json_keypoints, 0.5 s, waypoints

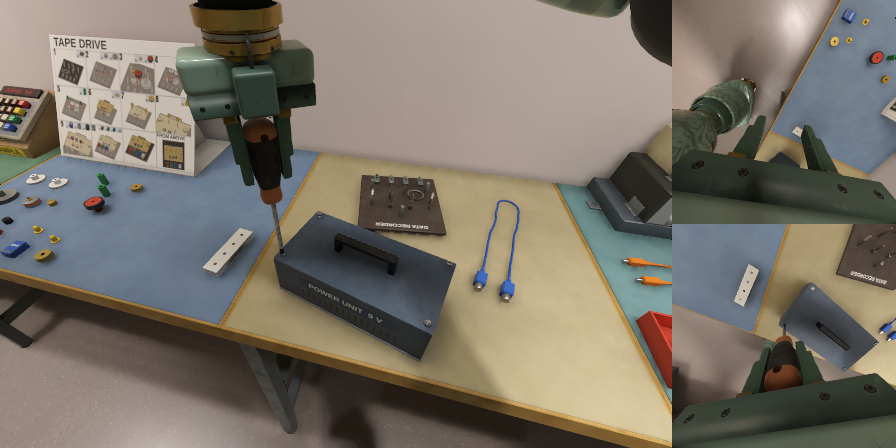R 488 80 1073, 1 1 -100, 35 -94 -1, 33. L 439 361 1123, -1 -1 -100, 100 0 -1, 50. Base. Head 0 43. Camera 205 0 1252, 73 0 -68, 0 -100 0
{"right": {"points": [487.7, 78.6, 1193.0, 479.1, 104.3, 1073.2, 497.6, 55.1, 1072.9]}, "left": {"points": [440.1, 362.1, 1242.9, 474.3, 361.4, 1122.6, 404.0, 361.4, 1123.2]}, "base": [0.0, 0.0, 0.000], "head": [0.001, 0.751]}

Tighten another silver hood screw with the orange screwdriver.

{"right": {"points": [487.7, 77.1, 1190.4, 495.2, 85.0, 1070.5, 481.7, 70.3, 1070.3]}, "left": {"points": [440.3, 362.2, 1242.9, 474.4, 361.4, 1122.6, 404.1, 361.4, 1123.2]}}
